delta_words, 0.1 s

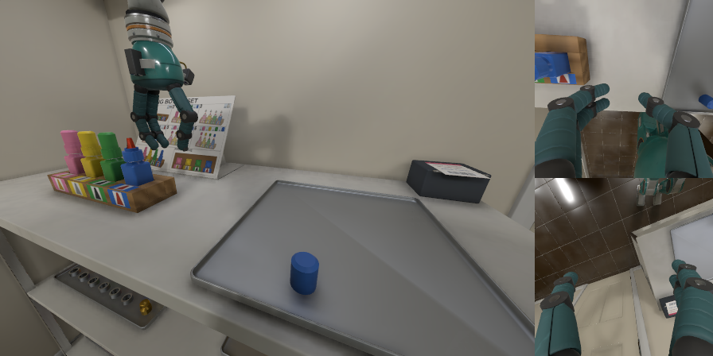R 429 -161 -66, 1 100 0, -78 0 63, 126, tips 0 -75 146, 12 74 147, -12 74 147. L -180 48 332, 0 100 0, 94 0 -35, 40, tips 0 29 146, 12 -28 146, -12 -28 146. Base. Head 39 20. Camera 206, 0 34 94, 100 0 0

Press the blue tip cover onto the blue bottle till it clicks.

R right 0i500500500m500500500 L right 46 down 12 near 24 tipaway 0 open 1t500501500i500500500m500500500 B500500500
